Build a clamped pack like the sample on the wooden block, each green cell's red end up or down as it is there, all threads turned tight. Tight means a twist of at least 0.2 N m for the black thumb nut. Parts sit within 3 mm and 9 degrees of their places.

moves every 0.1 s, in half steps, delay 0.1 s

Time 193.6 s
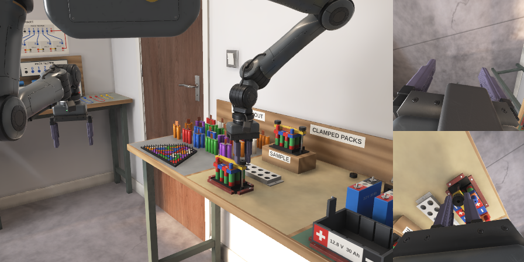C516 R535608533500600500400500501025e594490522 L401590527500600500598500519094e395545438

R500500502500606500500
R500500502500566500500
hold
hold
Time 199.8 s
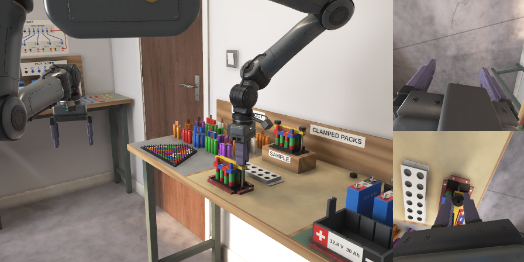C516 R535608533500600500434500425024e594490523 L401590527500600500598500519094e395545438

R498500502500608500500
R498500502500608500500
R500500502500608500500
R500500502500608500500
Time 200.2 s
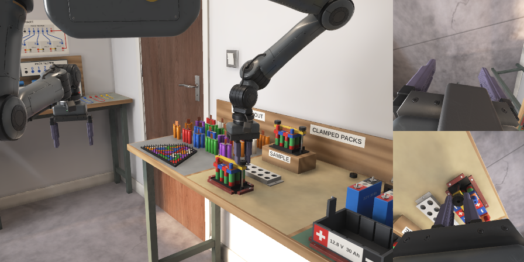C516 R535608533500600500400500499024e594490523 L401590527500600500598500519094e395545438

R500500502500608500500
R500500502500584500510
R500500502500540500500
hold
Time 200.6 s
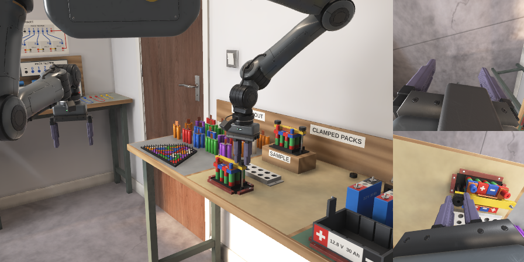C516 R535608533500600500422500562024e594491522 L401590527500600500598500519094e395545438

hold
hold
hold
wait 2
R500500498500454500500
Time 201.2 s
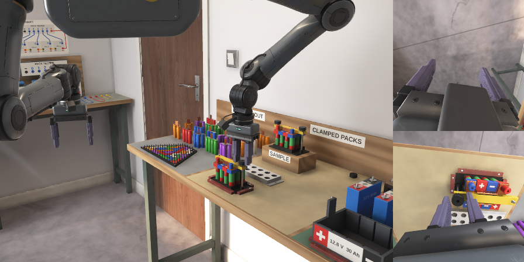C516 R535608533500600500422500563034e594491522 L401590528500600500598500519094e395545438

R500500500500408500500
R500500500500394500500
R500500500500392500500e497498508
R498500500500392500500
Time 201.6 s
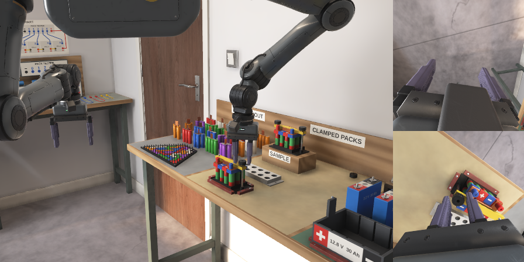C516 R535608533500600500400500503034e594490523 L401590528500600500598500519094e395545438

R500500502500392500500
R500500498500392500500
R500500500500392500500
R500500500500392500500
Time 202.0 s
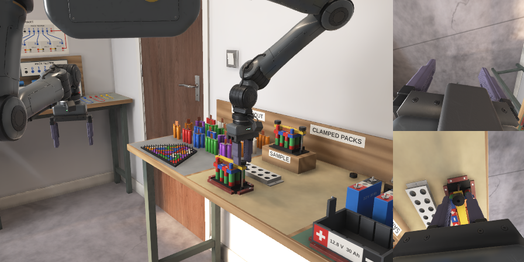C516 R535608533500600500431500428034e594490523 L401590528500600500598500519094e395545438

R500500500500392500500
R500500500500392500500e499494510
R500500500500392500500
R500500500500392500500
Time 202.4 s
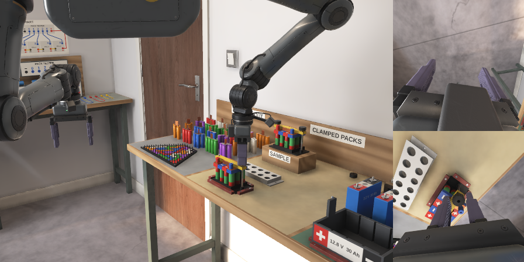C516 R535608533500600500507500400034e594489525 L401590528500600500598500519094e395545438

R500500498500392500500
R500500500500392500500
R500500502500392500500
R500500500500392500500
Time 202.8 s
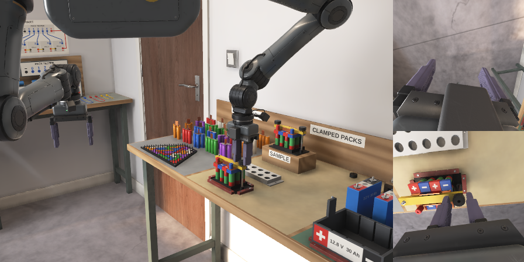C516 R535608533500600500579500438034e594489525 L401590528500600500598500519094e395545438

R502500500500392500500
R500500500500392500500
R500500500500392500500
R500500500500392502500e497494508
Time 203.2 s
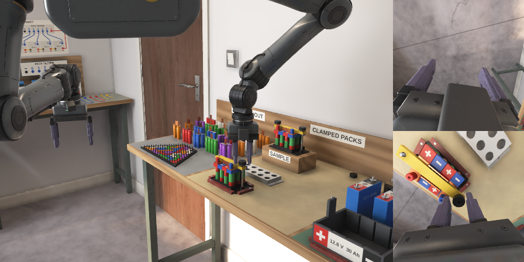C516 R535608533500600500599500517034e594489525 L401590528500600500598500519094e395545438

R500500500500392502500
R500500500500392500500
R500500498500392500500
R500500500500392500500
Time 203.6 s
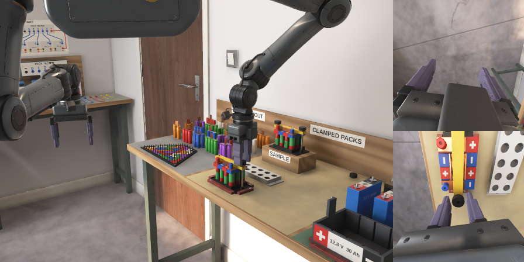C516 R535608533500600500554500584034e593488527 L401590528500600500598500519094e395545438

R500500500500392500483
R500500500500392500500
R500500500500400500500
R500500500500438500500
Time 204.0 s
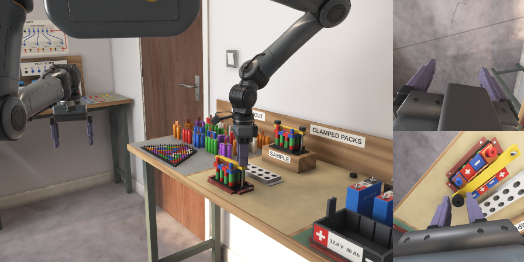C516 R535608533500600500475500597034e593488527 L401590528500600500598500519094e395545438

R500500500500488500500
R500500502500544500500
R500500502500588500500e500498502
R500500502500604500500
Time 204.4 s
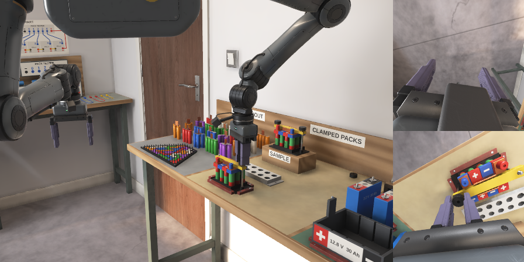C516 R535608533500600500482500598025e593488527 L401590527500600500598500519094e395545438

R500500502500608500500
R500500502500608500500
R500500502500608500500
R500500502500608500500
